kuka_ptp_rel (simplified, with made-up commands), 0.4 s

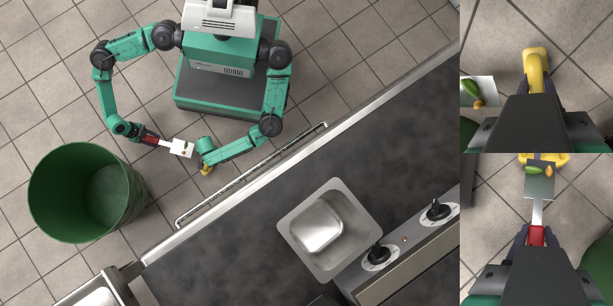R joints 52 69 -101 75 -40 45 63, 385 -256 82, 5 56 -82, 100 -8 1, 35. L joints 56 12 -92 63 -117 68 57, 391 -15 48, 0 0 -100, 1 100 0, 25. Torso joints 113. Camera 610 134 1817, -13 -3 -99, -19 98 0

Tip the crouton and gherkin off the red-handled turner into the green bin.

R: PTP_REL {A1 1.59, A2 2.68, A3 0.49, A4 1.83, A5 -1.21, A6 2.08, A7 1.23}
R: GRIP(25.1)
L: PTP_REL {A1 0.01, A2 -0.02, A3 0.03, A4 -0.10, A5 0.04, A6 0.00, A7 -0.09}
L: GRIP(0.0)
